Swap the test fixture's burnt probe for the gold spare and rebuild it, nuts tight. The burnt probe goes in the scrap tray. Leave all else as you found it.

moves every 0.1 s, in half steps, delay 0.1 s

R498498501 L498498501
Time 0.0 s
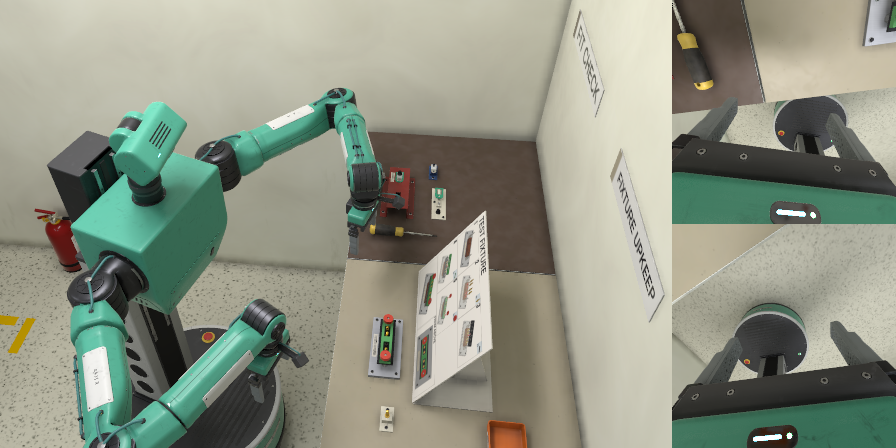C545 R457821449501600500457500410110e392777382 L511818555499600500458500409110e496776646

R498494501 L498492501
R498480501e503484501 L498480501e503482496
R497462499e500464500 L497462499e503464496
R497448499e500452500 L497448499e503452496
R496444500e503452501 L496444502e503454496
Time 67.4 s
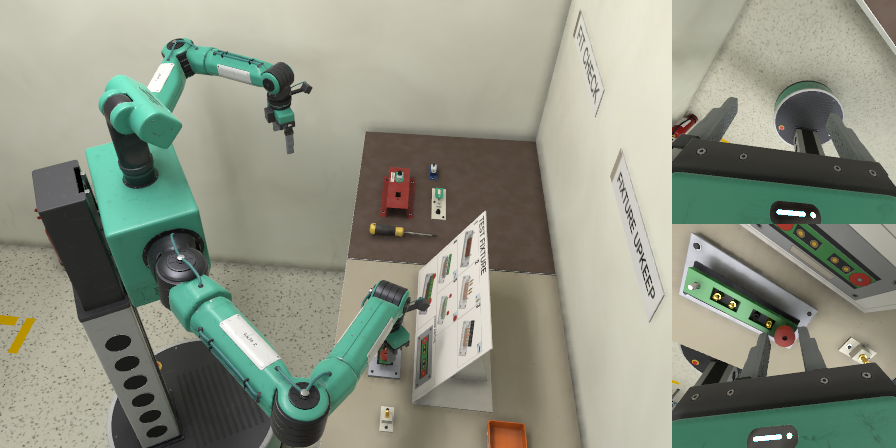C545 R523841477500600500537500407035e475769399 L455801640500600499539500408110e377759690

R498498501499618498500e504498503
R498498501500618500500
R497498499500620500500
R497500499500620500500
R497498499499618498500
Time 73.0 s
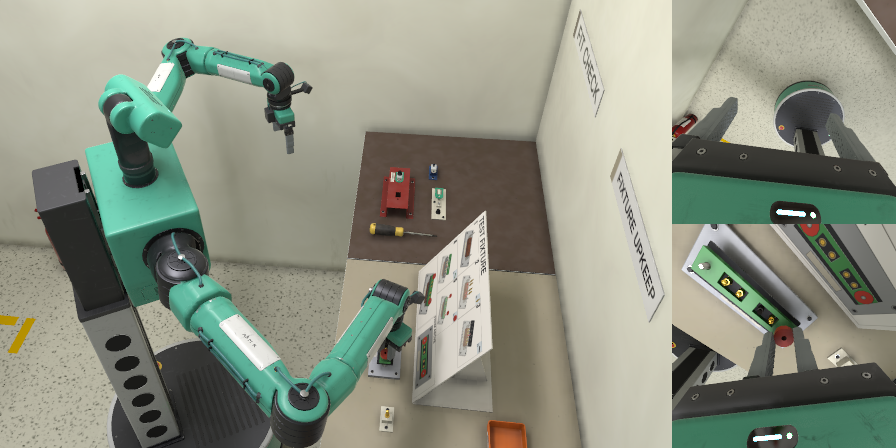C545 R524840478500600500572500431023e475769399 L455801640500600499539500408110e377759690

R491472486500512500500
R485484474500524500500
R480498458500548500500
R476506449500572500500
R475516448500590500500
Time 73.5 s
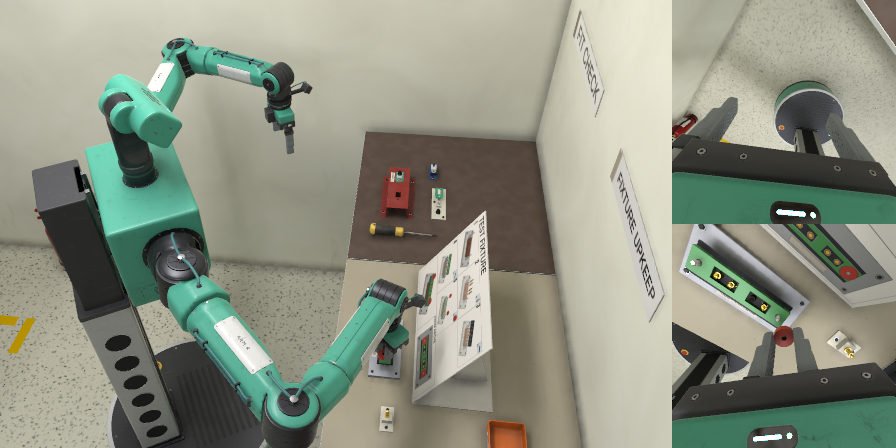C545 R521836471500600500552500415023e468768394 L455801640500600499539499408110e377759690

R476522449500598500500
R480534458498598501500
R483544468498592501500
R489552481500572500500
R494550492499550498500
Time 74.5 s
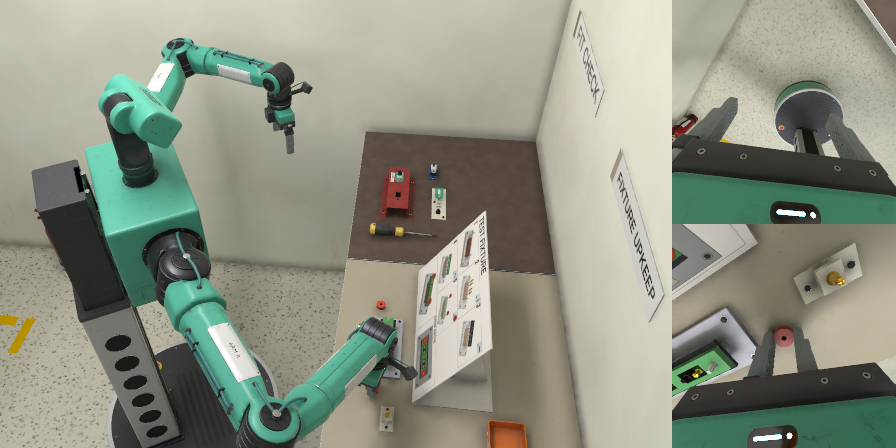C545 R516853460500600500457500410023e461769390 L455801640500600499539500408110e377759690

R497498499500500500518
hold
hold
hold
R500496500
R500480500502502499500
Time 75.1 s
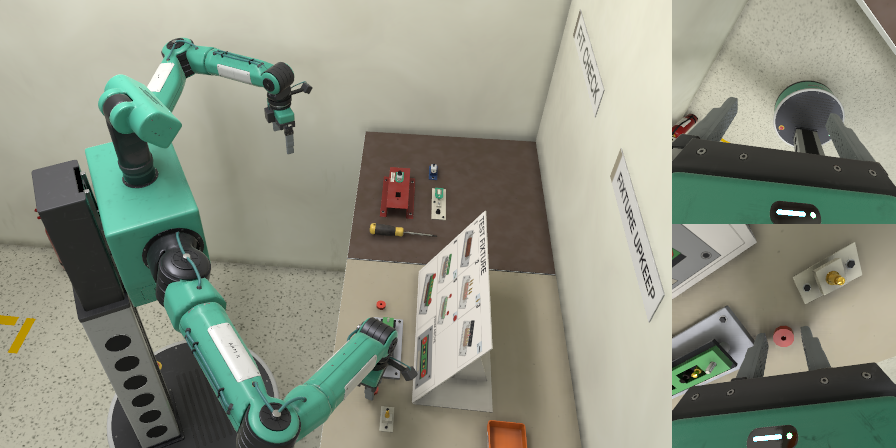C545 R515853460500600500457500410041e461769390 L455801640500600499539500408110e377759690

R499458503501508497500
R499442507499522498500
R502438519498538501500e511490504
R511448537498558501500e533494518
R518460556500572500500e550498531
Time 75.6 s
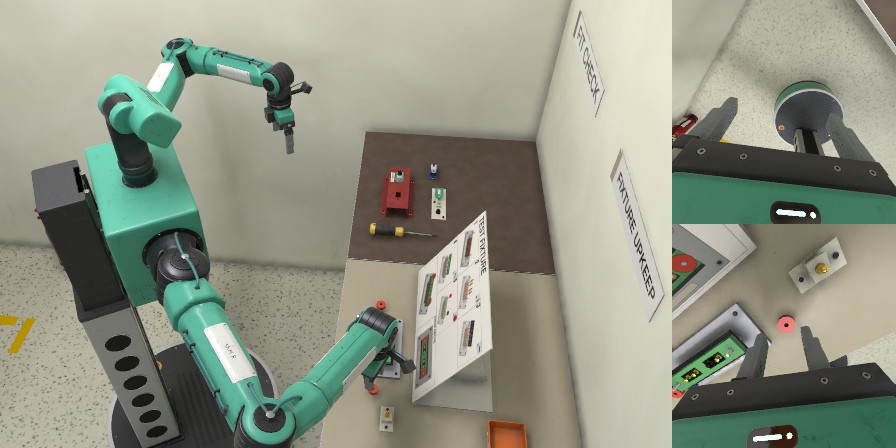C545 R516841462500600500440500420041e462767390 L455801640500600499539500408110e377759690

R518474567500584500500
R519478568500590500500
R518484571500588500500
R519488573499582498500
R519490568499564498500
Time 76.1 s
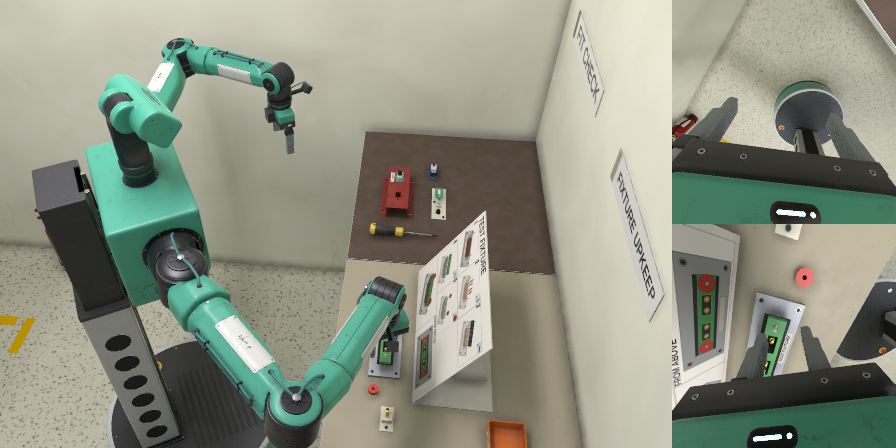C545 R522835480500600500401500483041e477769401 L455801640500600499539500408110e377759690

R516494561500546500500e549500548
R511504541500526500500
R505510524500512500500
R500510509
hold
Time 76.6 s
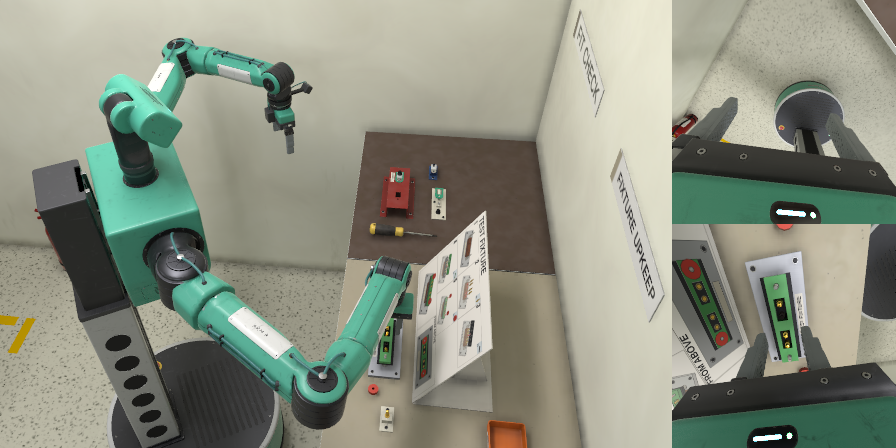C545 R525836492500600500401500513041e485769409 L455801640500600499539500408110e377759690

hold
hold
R499514498
R498530496
R498538496
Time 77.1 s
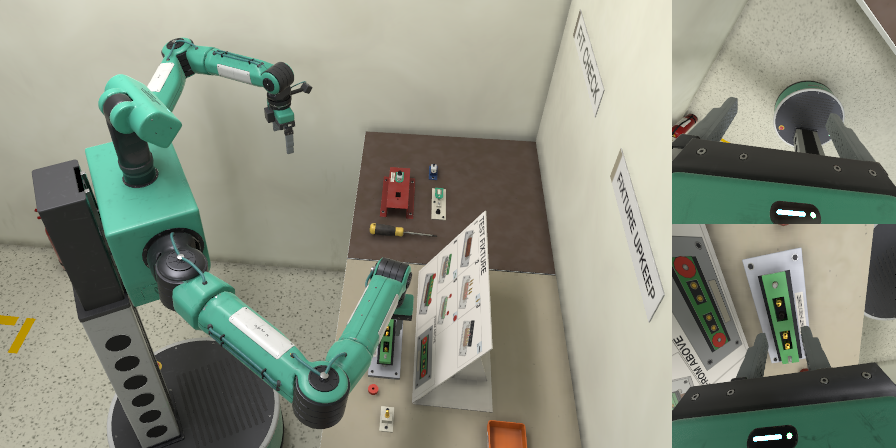C545 R525839491500600500401500513041e485770409 L455801640500600499539499408110e377759690

R499534498
R497528499
R497518499
R498508501
hold
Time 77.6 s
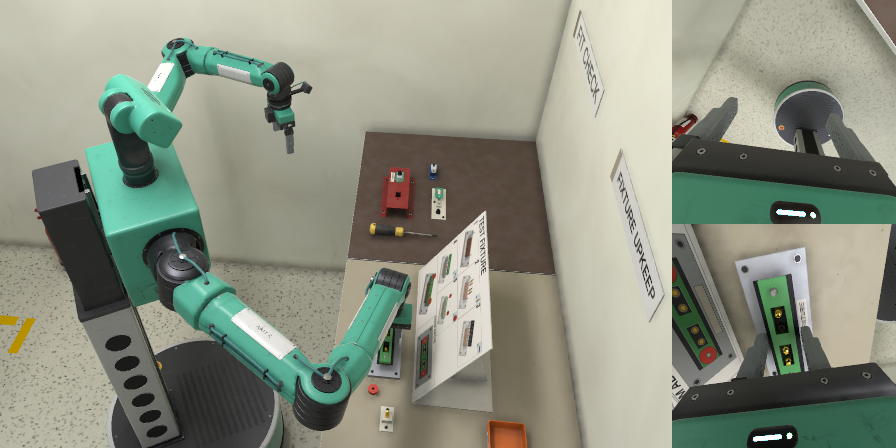C545 R525846491500600500401500513041e485772409 L455801640500600499539500408110e377759690

hold
R497498499501500497475
hold
R499498498500500500500
hold
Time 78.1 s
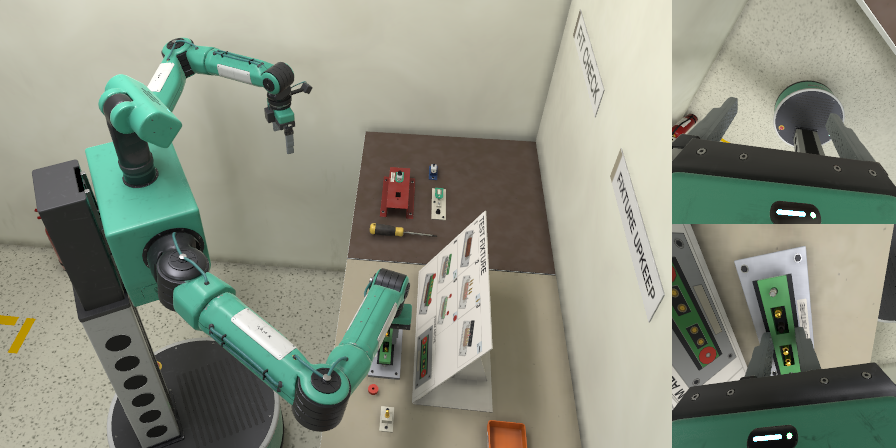C545 R525846491500600500401500513027e485772409 L455801640500600499539500408110e377759690

hold
hold
R497484499
R497470499
R498462501
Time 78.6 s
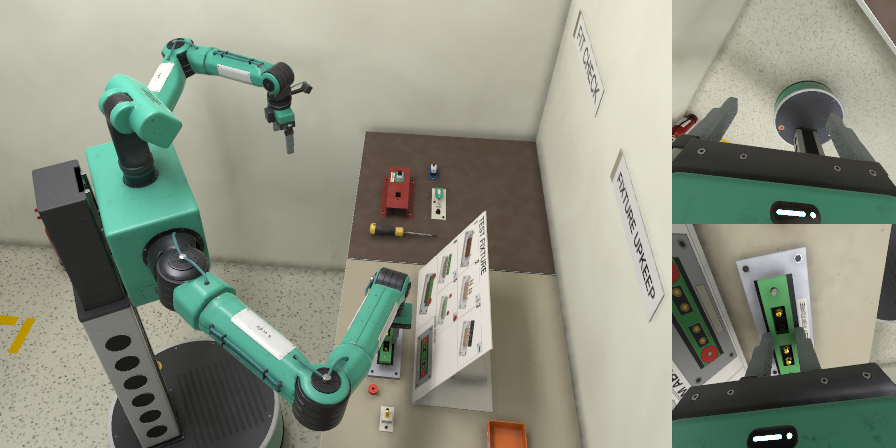C545 R525843491500600500401500513027e484772409 L455801640500600499539500408110e377759690

R496464502
R489472510
R480478523
R461490545
R446500563e531502536
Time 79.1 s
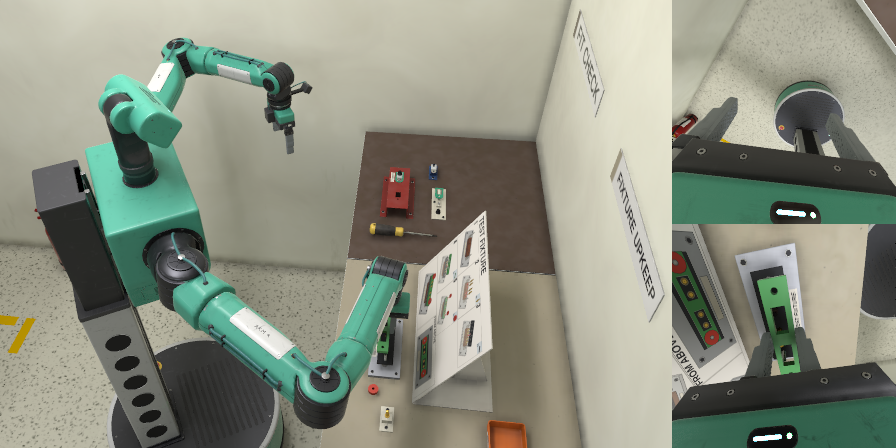C545 R521837496500600500401500513027e486770410 L455801640500600499539500408110e377759690

R436512575e538504546
R439520573
R451536556
R468550535
R481558516
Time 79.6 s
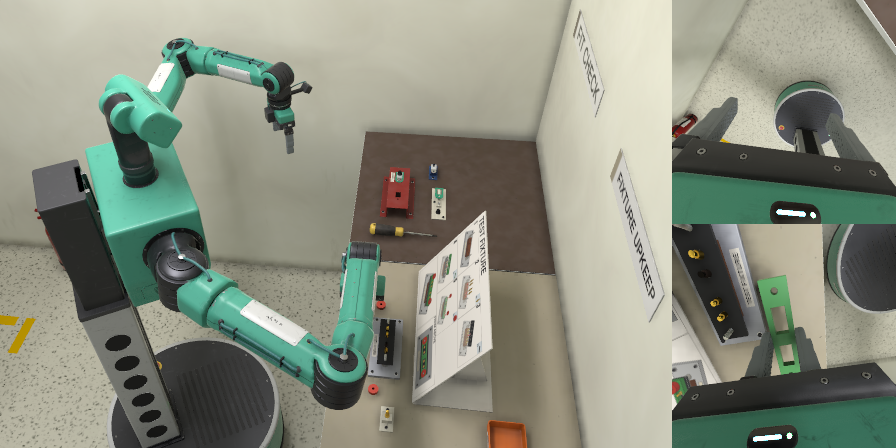C545 R509845512500600500401500513027e494774421 L455801640500600499539499408110e377759690

R491556504
R498540501
R500524500
R500510500
hold
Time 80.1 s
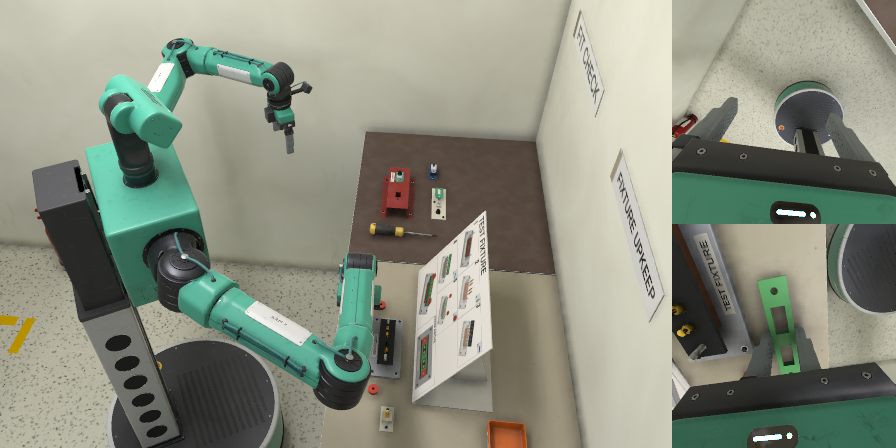C545 R508855513500600500401500513027e494778423 L455801640500600499539499408110e377759690

hold
R497498499500500500515
hold
hold
R499498498
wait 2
R497496499
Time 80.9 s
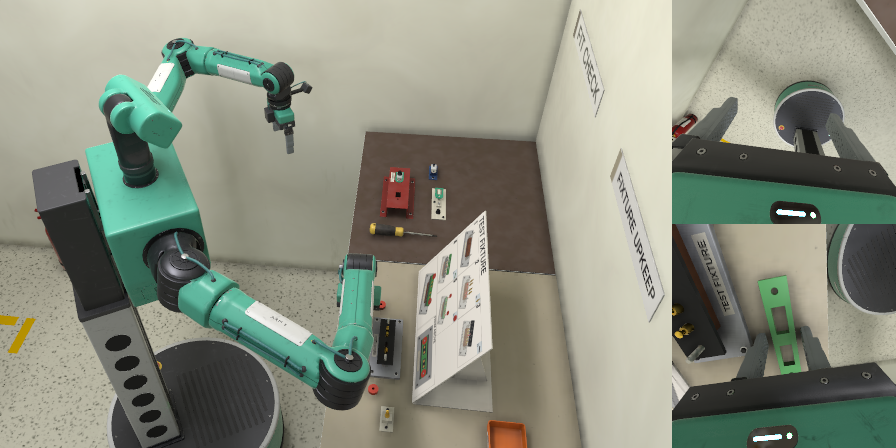C545 R508855513500600500401500513042e494778423 L455801640500600499539499408110e377759690

R497480499
R499458498500500500503
R502440495
R508430489500500500504
R519438475e490466478
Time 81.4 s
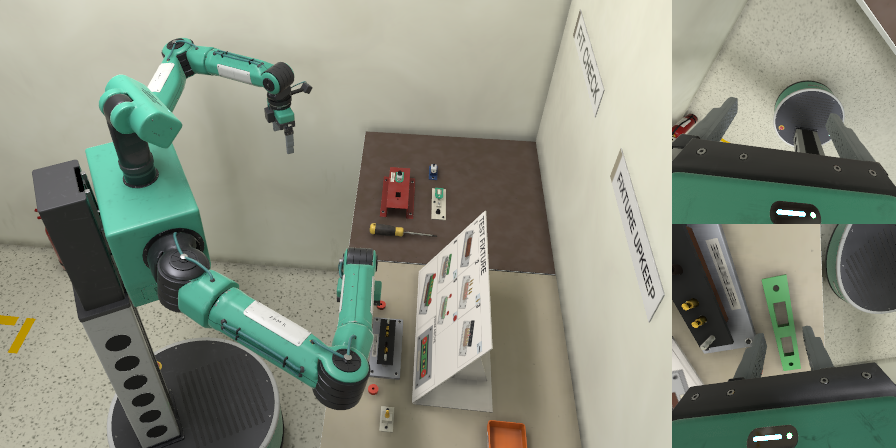C545 R508845512500600500401500513049e493774421 L455801640500600499539499408110e377759690

R533450458500500500504e482472471
R546466438e473480462
R554476428
R555484430
R545490441
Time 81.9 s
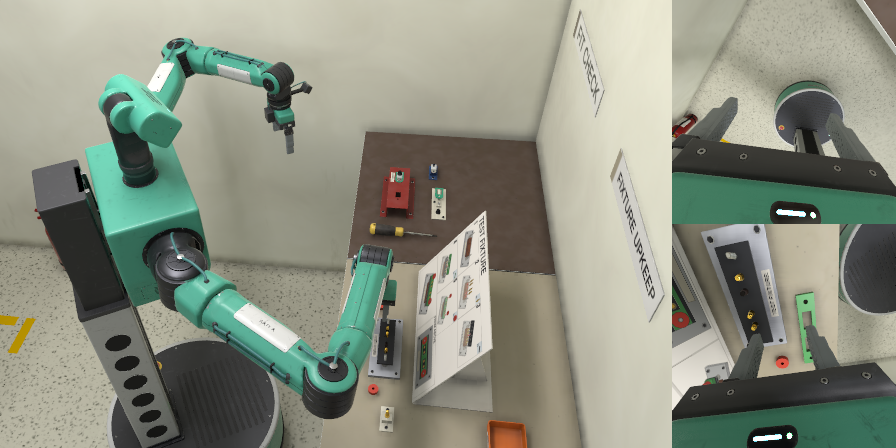C545 R519835498500600500401500513053e486769410 L455801640500600499539499408110e377759690

R530500461
R517508479
R506508490
hold
hold
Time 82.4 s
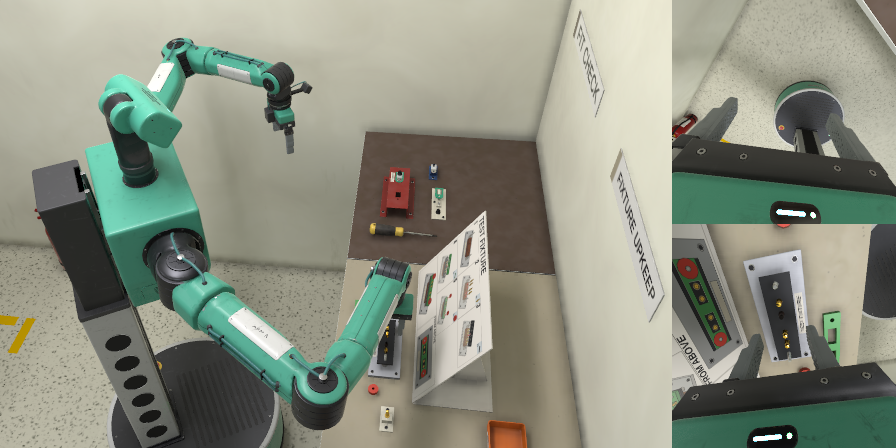C545 R525836491500600500401500513053e484769408 L455801640500600499539500408110e377759690

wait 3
R496498502
hold
R498498501
hold
hold
R498518501
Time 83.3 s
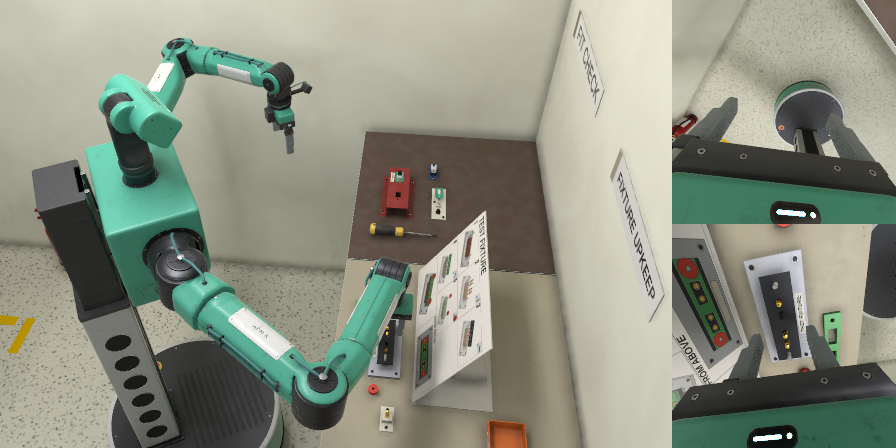C545 R525836491500600500401500513053e484769408 L455801640500600499539500408110e377759690

R498536501
R499544498
R499542498
R497532499
R497522499
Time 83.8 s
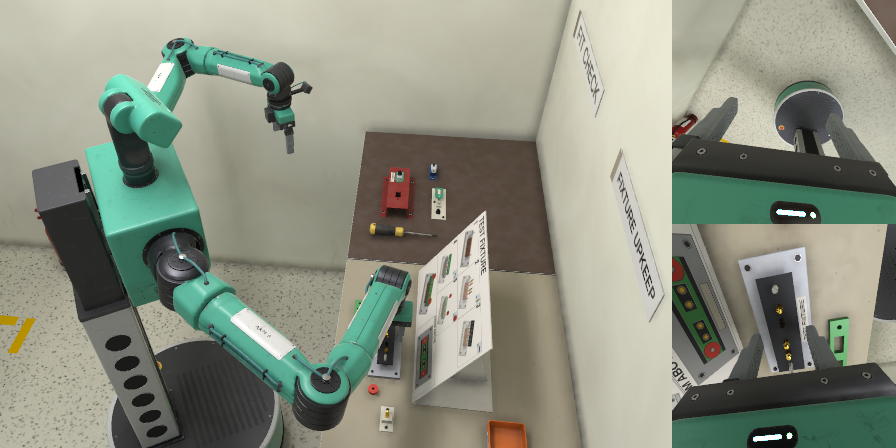C545 R525845491500600500401500513053e485773409 L455801640500600499539500408110e377759690

hold
R498502501
hold
R497498499500502500475
hold
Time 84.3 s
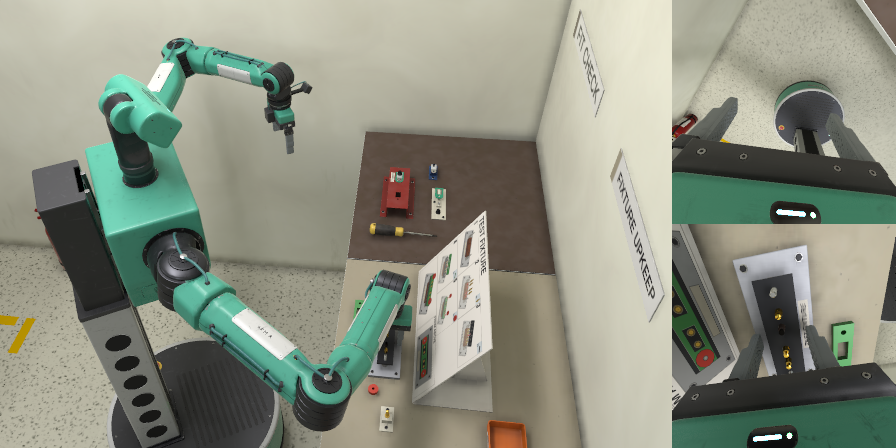C545 R525848491500600500401500513053e485773409 L455801640500600499539500408110e377759690

hold
hold
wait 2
R498484501
R498470501
R500460500
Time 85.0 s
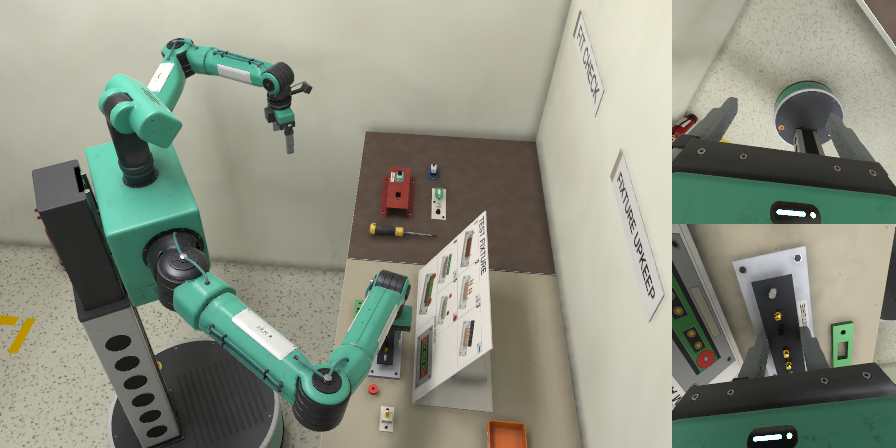C545 R525846491500600500401500514039e485772409 L455801640500600499539500408110e377759690

R497460499
R490466494e495486494
R478472486e490482487
R453484471e473486471
R431496457
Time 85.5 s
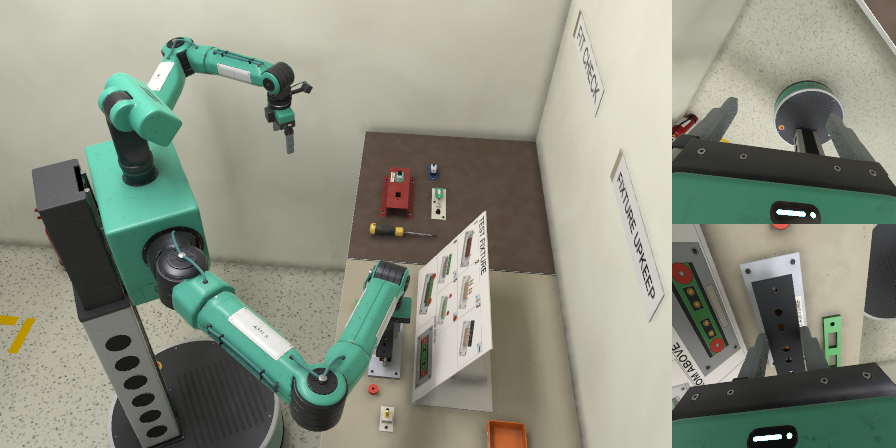C545 R522838489500600500401500514039e481769405 L455801640500600499539500408110e377760690

R413508446500498500500
R410518445
R425534454
R450546469
R473558484
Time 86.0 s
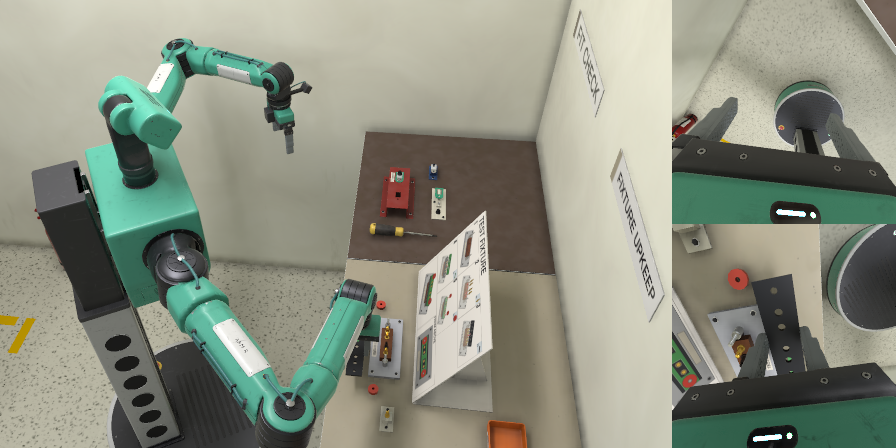C545 R503843477500600500401500513039e466769393 L454801640500600499539499408110e377760690

R488562493
R496548497
R497528499
R498510501
hold
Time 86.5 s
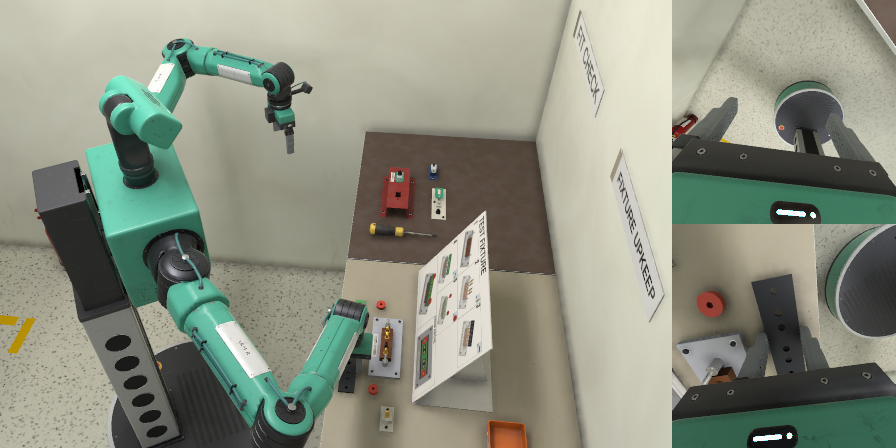C545 R501855476500600500401500513039e467771393 L455801640500600499539500408110e377760690

hold
hold
R497498499500500500514
hold
hold
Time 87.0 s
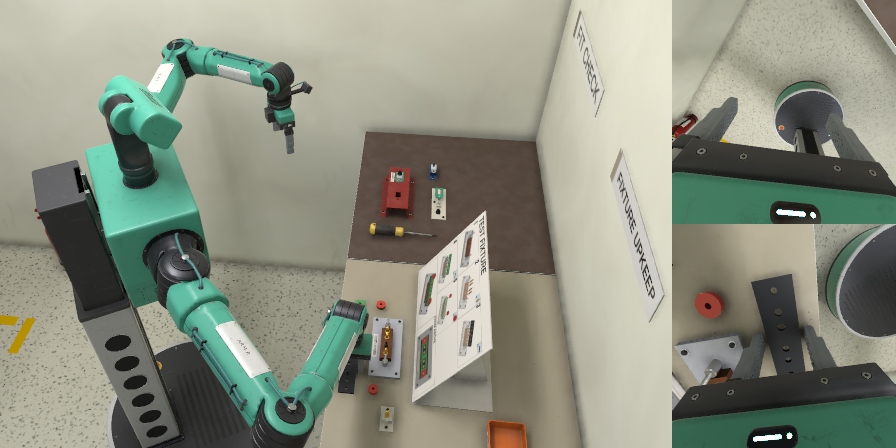C545 R501855476500600500401500513053e467771393 L455801640500600499539500408110e377760690

hold
R498486501
R500462500
R505440502500500500487
R515428508
R535434519500500500472e523488516
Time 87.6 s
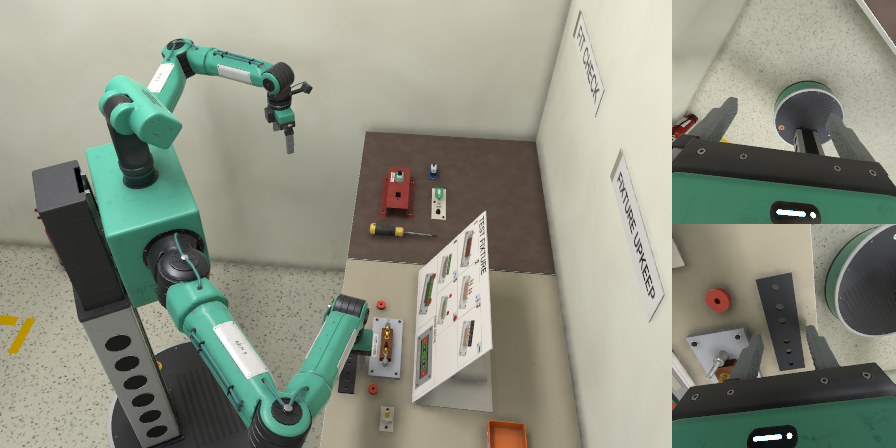C545 R501846476500600500401500513041e466770393 L455801640500600499539500408110e377760690

R565450534e549488534
R584468542e563498550
R592482545e566506555
R575494537e554506549
R549506523e537504536
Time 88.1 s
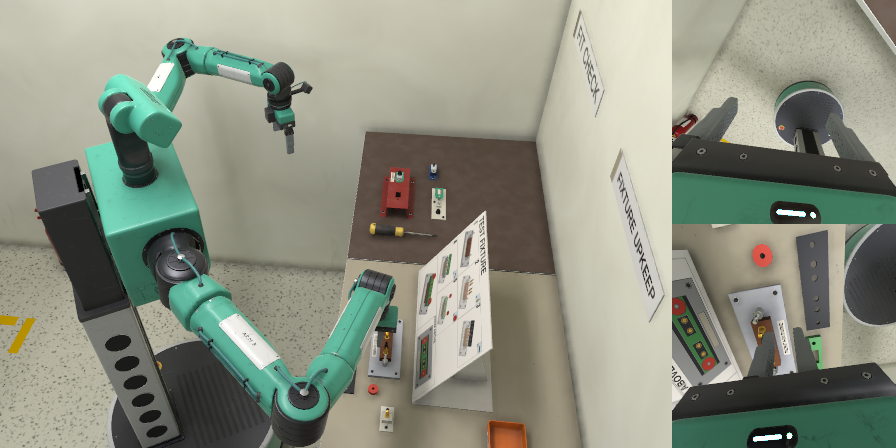C545 R520837485500600500401500513023e480769404 L455801640500600499539500408110e377759690

R520508510499500498497
R505504502
R500500500
hold
hold
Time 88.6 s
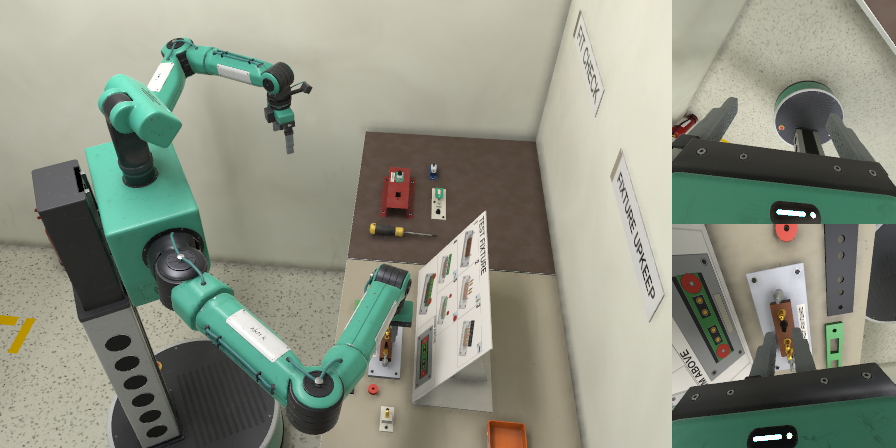C545 R525838487500600500401500513020e482769406 L455801640500600499539500408110e377759690

hold
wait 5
R497514499
R497528499
R497534499
R499530498
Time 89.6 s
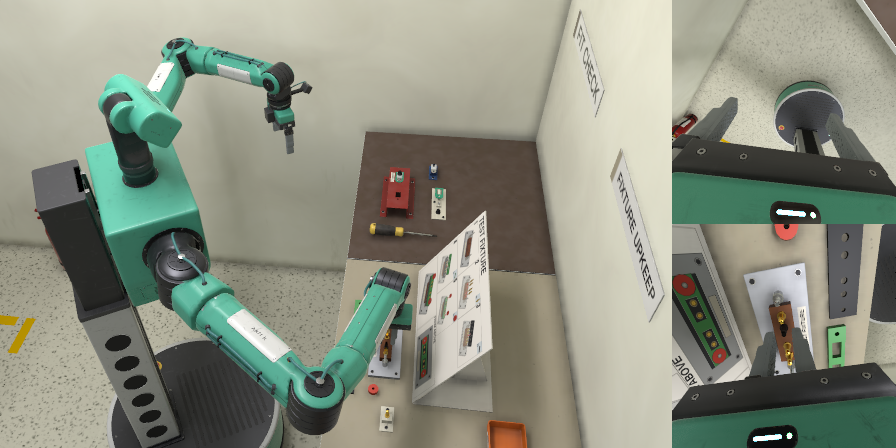C545 R525843487500600500401500513020e482771406 L455801640500600499539500408110e377759690

R497524499
R497516499
R498508501
hold
hold
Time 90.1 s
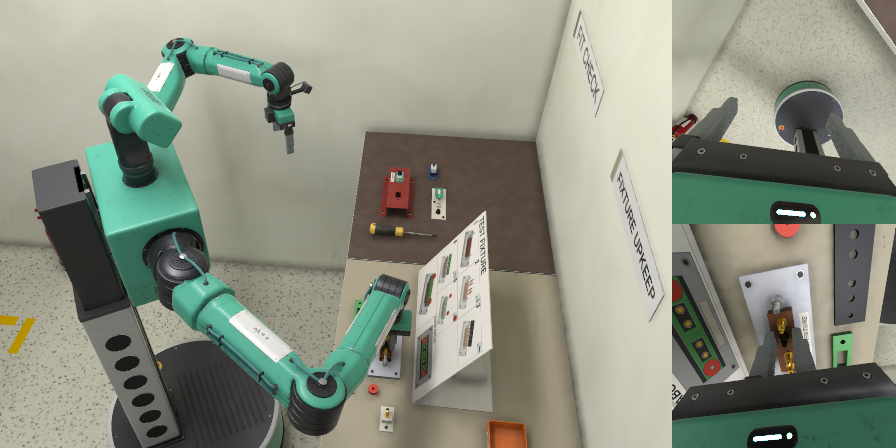C545 R525847487500600500401500513020e483772407 L455801640500600499539500408110e377759690

R497498499502500499480
hold
hold
hold
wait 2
R500484500
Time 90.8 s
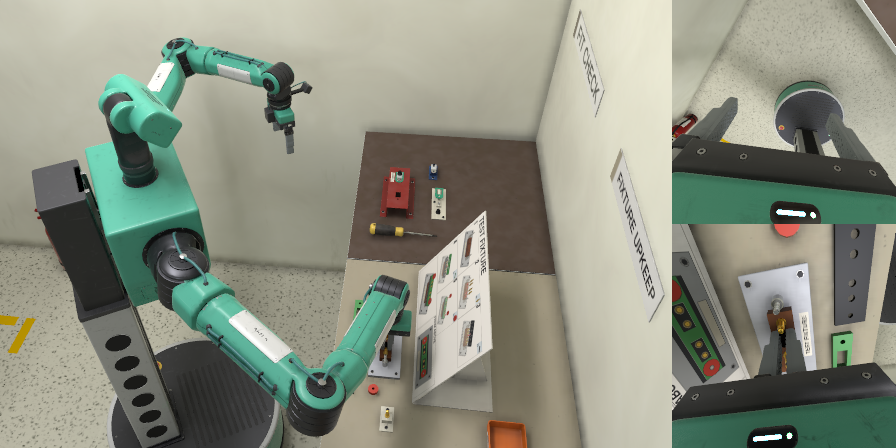C545 R525847487500600500401500513006e482772406 L455801640500600499539500408110e377759690

R500470500
R498460501
R497460499
R497462499
R499462498
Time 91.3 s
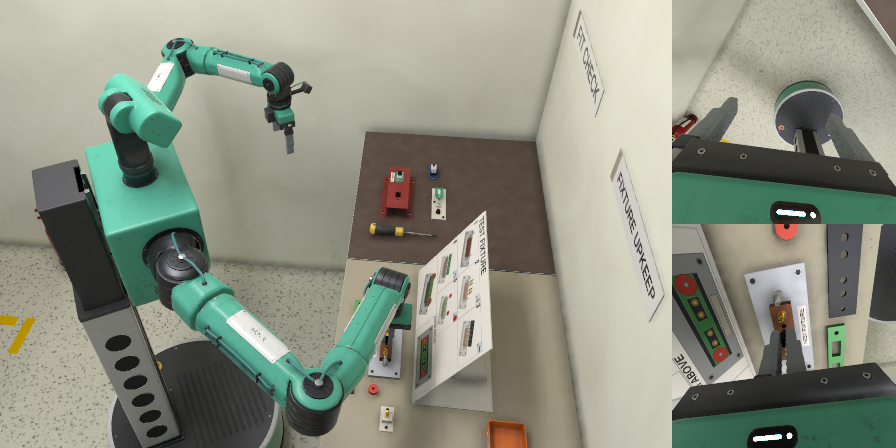C545 R525839487500600500401500513006e481770405 L455801640500600499539500408110e377759690

R500454500
R500446496
R509442476
R520444453
R530450428
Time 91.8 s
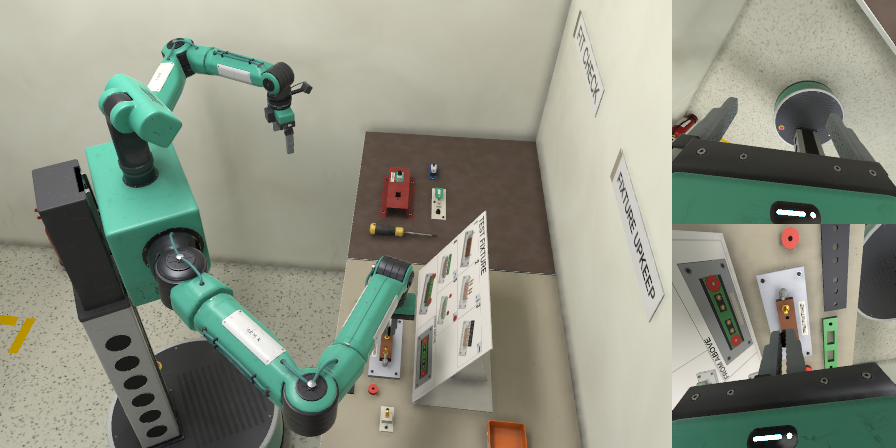C545 R527826482500600500401500513006e478767402 L455801640500600499539499408110e377759690

R537456414
R539462404
R542464402
R548468404e479488483 Le504500498
R552472409
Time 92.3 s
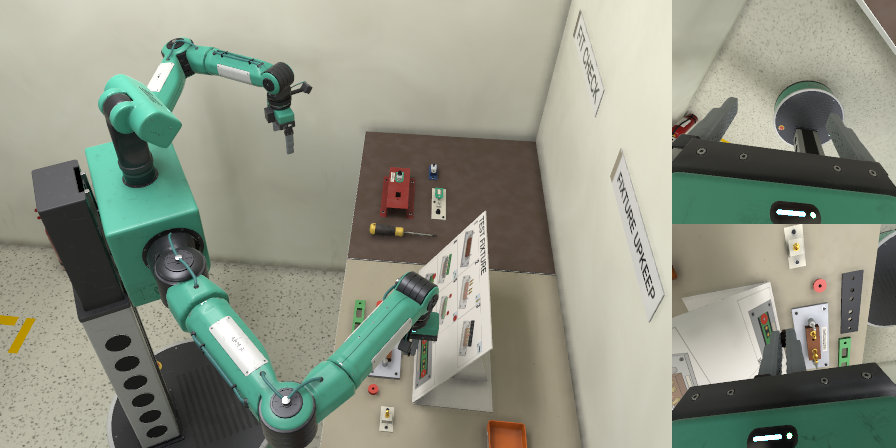C545 R538816458500600501401500513006e469764395 L455801640500600499539500408110e377759690

R561474414
R567478417
R577482424
R583486432
R589490440
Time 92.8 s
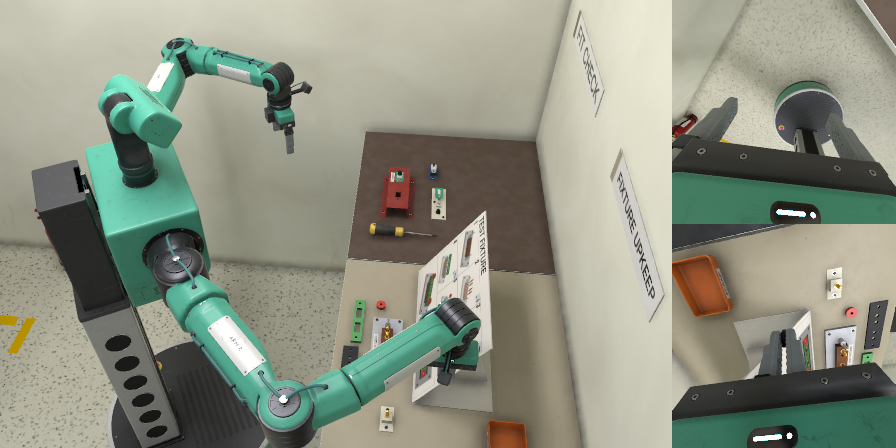C545 R556811437500600501401500513006e472764397 L455801640500600499539500408110e377759690

R594496446
R597502452
R598506456e574490578
R593518458
R585528464
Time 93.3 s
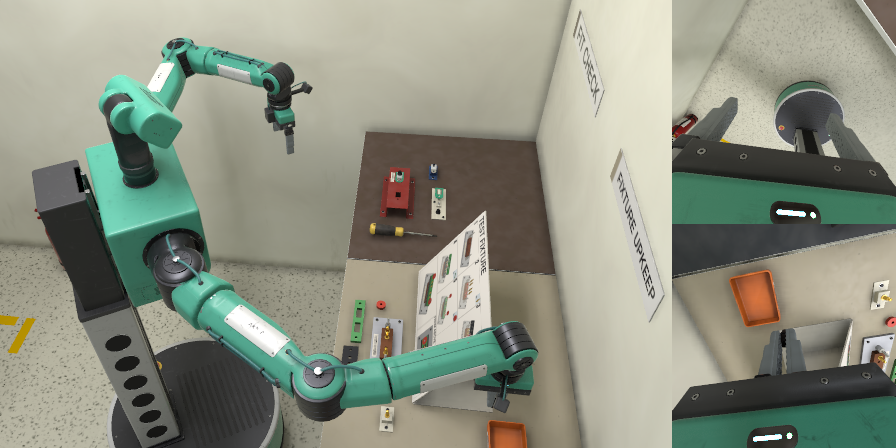C545 R581812424499600501401499513006e489762413 L455801640500600499539500408110e377759690

R555548476
R530564488
R509582496
R501590502
R496578502
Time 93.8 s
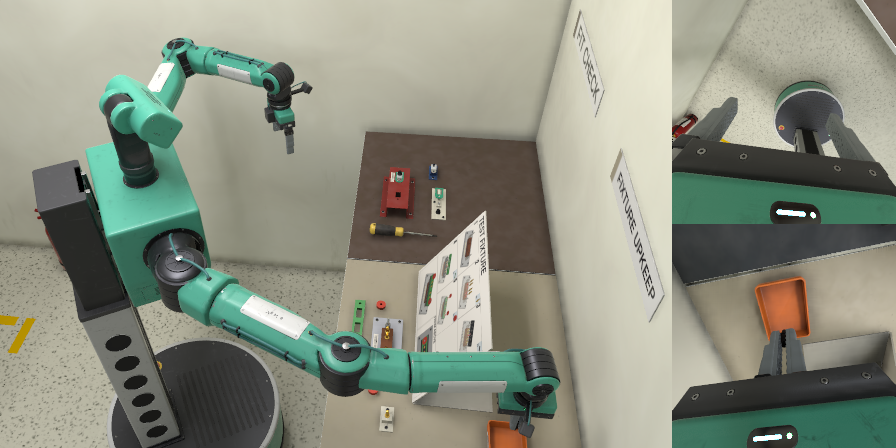C545 R590830420500600500401500513006e496769424 L455801640500600499539500408110e376759690

R496554502
R496526502
hold
hold
hold
hold
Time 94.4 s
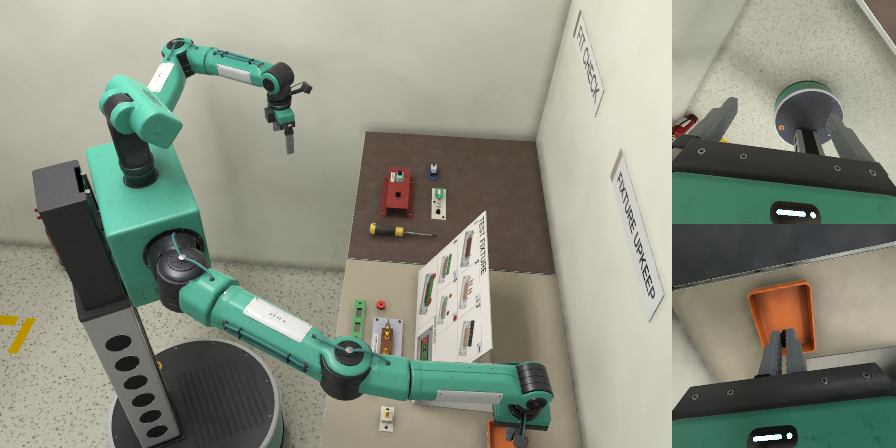C545 R590838420500600500401500513006e496773425 L455801640500600499539500408110e376759690

hold
R497496504
hold
R497496504
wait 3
R495518503
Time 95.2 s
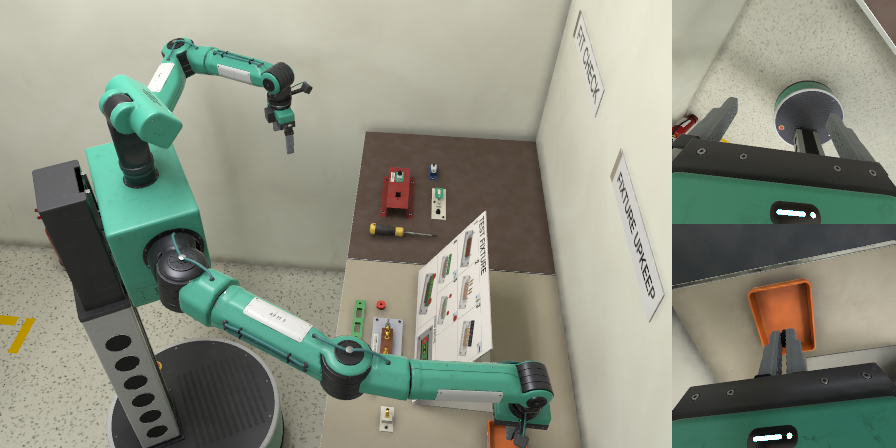C545 R590838421500600500401500513006e497773425 L455801640500600499539500408110e376759690

R495538503
R495548503
R496544502
R498532501
R496518500
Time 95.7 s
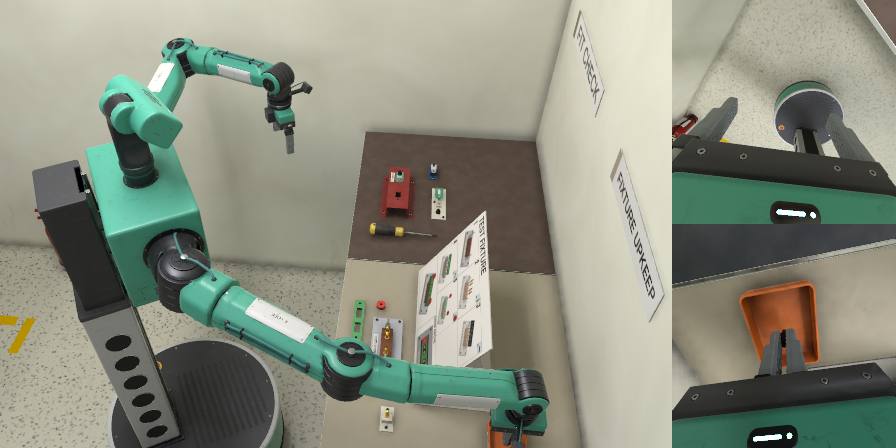C545 R589848421500600500401500513006e497778428 L455801640500600499539500408110e376759690

R496506502
hold
hold
hold
R498498501
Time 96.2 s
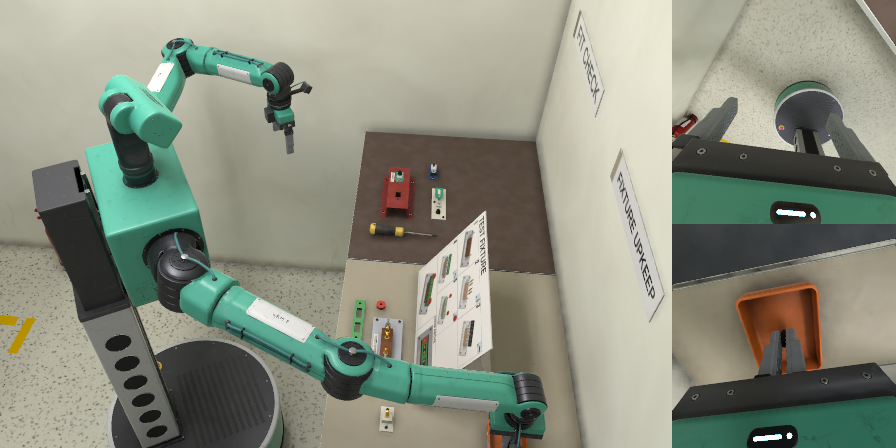C545 R590849421500600500401500513006e497778428 L455801640500600499539500408110e376759690

hold
hold
hold
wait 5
R496498502500500500515
hold
